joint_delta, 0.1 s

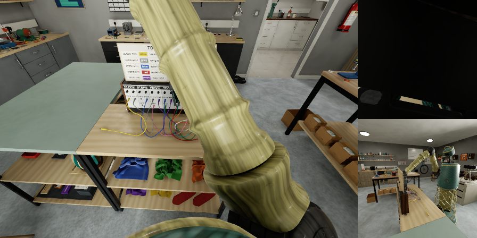R joints 134 -1 -34 98 34 -48 -9, 724 -494 123, -1 1 -100, -64 -76 0, 8. Torso joints 625. Base. Head -37 40. Camera 116 -50 623, 61 -46 -65, -60 -80 0

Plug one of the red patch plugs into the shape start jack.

R498502500496501505500492 B500500500
